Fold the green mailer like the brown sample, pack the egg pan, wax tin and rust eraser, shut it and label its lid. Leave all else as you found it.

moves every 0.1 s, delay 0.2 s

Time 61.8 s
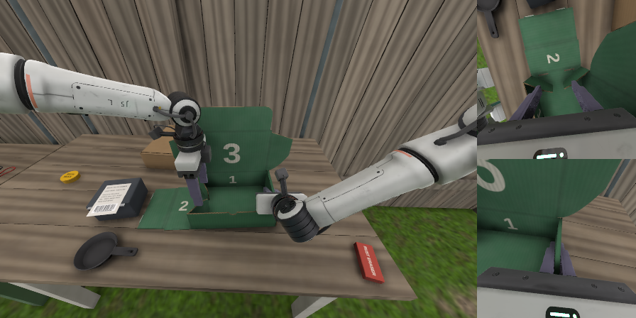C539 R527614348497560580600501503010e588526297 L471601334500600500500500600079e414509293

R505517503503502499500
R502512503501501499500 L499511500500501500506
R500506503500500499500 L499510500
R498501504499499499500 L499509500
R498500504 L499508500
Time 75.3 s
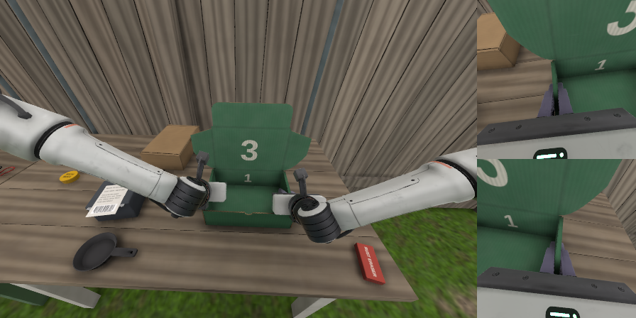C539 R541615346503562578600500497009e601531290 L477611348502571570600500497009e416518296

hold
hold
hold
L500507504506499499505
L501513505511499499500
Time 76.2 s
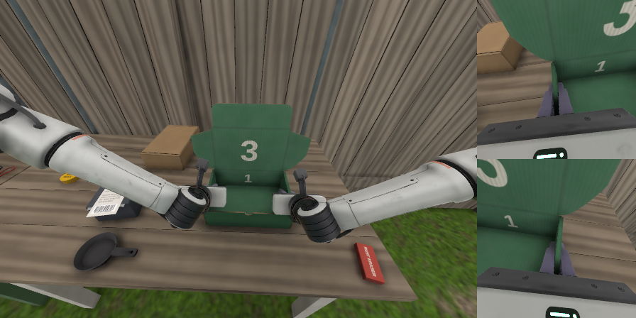C539 R541615346503562578600500497009e601531290 L477613349503562579600500497010e418523298

L498513500503498500500
L497514500504498500500
hold
hold
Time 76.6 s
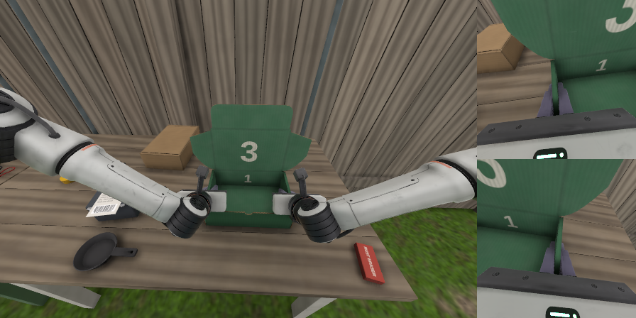C539 R541615346503562578600500497009e601531290 L477614349502560580600500497010e418525299

L497513500504499500500
hold
hold
R497498501502499500517 L499505500502500500516
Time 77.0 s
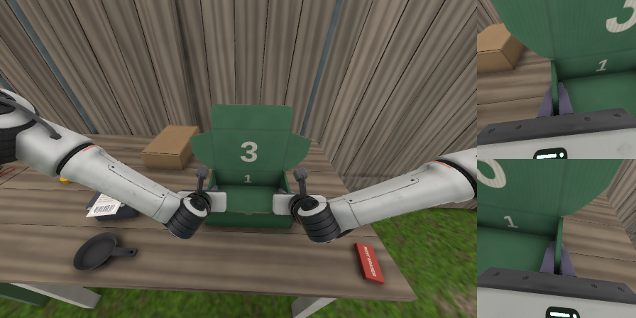C539 R541615346503562578600500497009e601531290 L477614349503560580600500497010e418525299

R497496502503500500500 L501498500500501501500
L501496501
R499492501501500501500 L501492500501500500500
R502475496492501500500e513483489 L498476496492499501500
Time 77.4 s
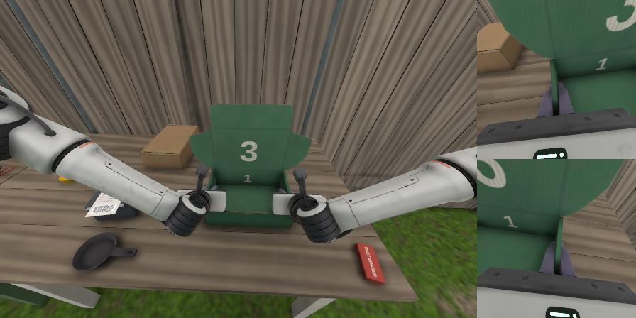C539 R540613346503561579600500496015e601531290 L477613349503561579600500496026e418523298

R503454492483502501500e524476478 L496456490482498500540e477458478
R514451485479509507500e529476472 L484454479479491496540e467465472
R530460480479519512500 L467468470480482493540
R543471477481528515500 L453484465483473490540
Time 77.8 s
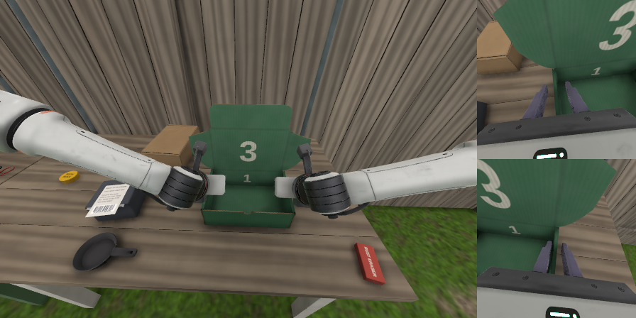C539 R543598343504576565599503490026e609523283 L474599344500576565600498502066e409511290

R551480474483535517500 L445496462485468489540
R555485473484538517500 L440502461486465489540e456505467
R555485474485538517500 L440502461487464489526e456509462
R554484474485538517500 L441502460487464489500e455516457
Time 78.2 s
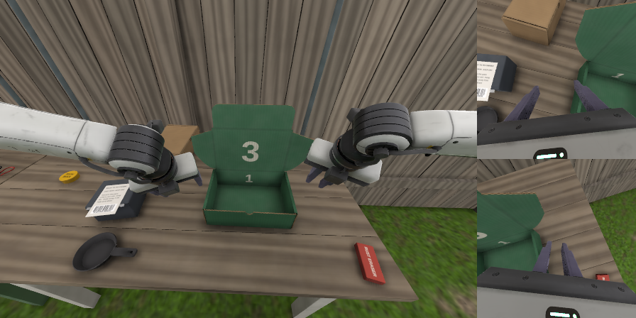C539 R564588332508592539581517443026e623521267 L452595328490589544588487546106e391509277

R551485475485537516500 L442502459487465489500e455527453
R533491484490525511500 L442502459486465489500e458537449
R513497494 L442502460486464489500
L442501461486464489500
